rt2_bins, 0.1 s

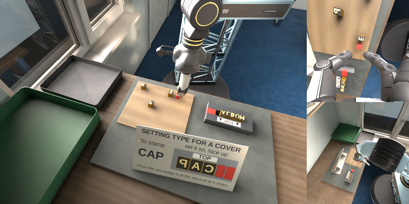R 506 -264 88, 5 -2 -100, -97 23 -6, 29, tips 0 -27 176, 30 123 158, 0 25 178, -30 124 157. Camera 928 -388 568, -59 3 -81, 3 100 1

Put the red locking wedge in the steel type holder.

0 128 127 126 128 130 128 207 128 128 128 128 127 129 128 128 128 128 128 128
